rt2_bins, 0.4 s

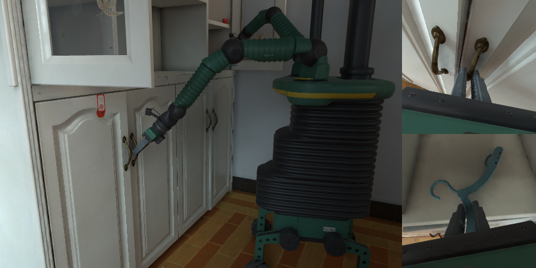R 544 -649 1012, 64 -8 -77, -13 -99 0, 17. L 756 316 656, 72 -6 -70, -8 -100 0, 11. Base. Camera 207 1498 1031, 22 -95 -23, -98 -22 0

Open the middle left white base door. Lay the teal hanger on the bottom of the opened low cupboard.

0 102 135 130 128 128 128 254 105 130 127 128 128 144 255 128 128 128
